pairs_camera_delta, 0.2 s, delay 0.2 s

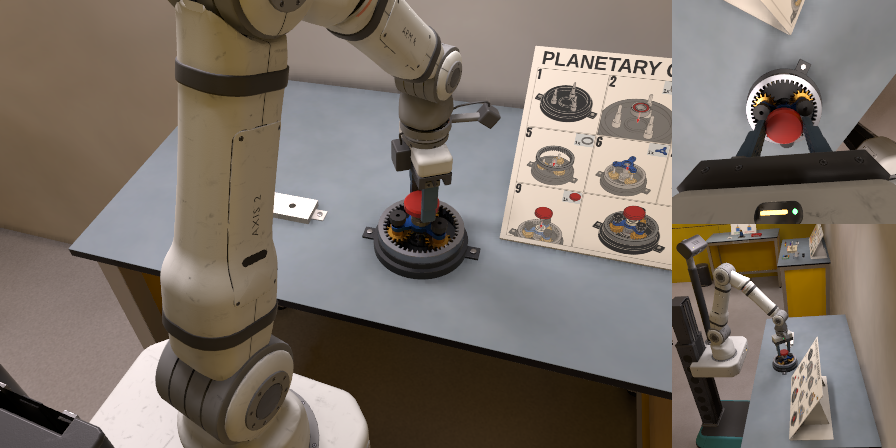R 132 -36 902, 7 71 70, 17 68 -71, 52. Camera 710, -7 -71 -70

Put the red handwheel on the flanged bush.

position x=+0 y=+1 z=+1 grip=+11
